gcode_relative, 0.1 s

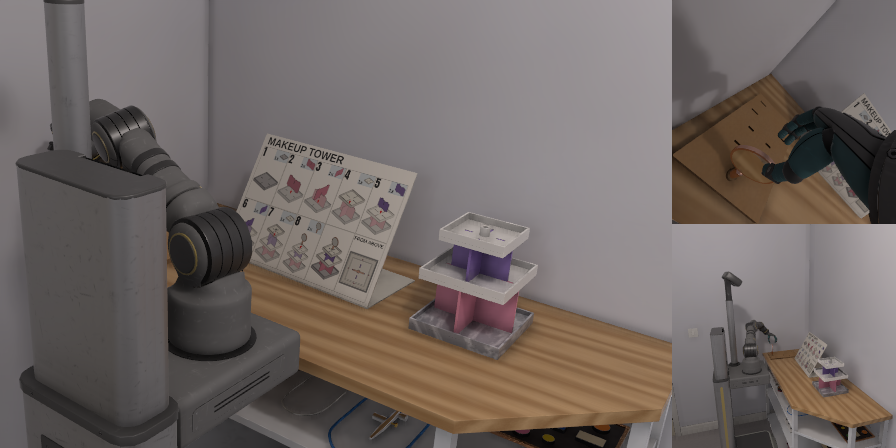R 328 532 150, 6 -1 -100, 100 1 6, 40, tips 13 13 104, 18 66 105, 4 66 105. Base. Camera -754 -759 736, 78 51 -36, 57 -82 6

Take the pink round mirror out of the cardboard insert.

G91 G1 X0.8 Y-0.2 Z-10.5 A0.0 B0.0 C0.0 S37.1
M100 (thumb) 0.1 2.9 0.0
M100 (index) 0.1 -1.4 -0.2
M100 (middle) 0.4 -1.4 -0.2
